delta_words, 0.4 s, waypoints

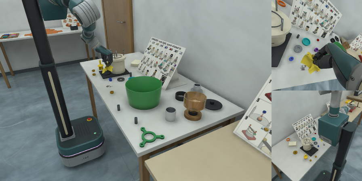R -209 431 1178, 0 100 -2, 100 0 5, 0, tips 16 41 125, 22 51 125, 6 48 126, -10 43 56, -22 42 51. Base. Camera 1333, -2 48 88, 100 4 0

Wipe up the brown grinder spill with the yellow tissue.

R left 9 down 65 near 15 cw 7t503530486i498486494m498486491r500499500l500500500 B500500500
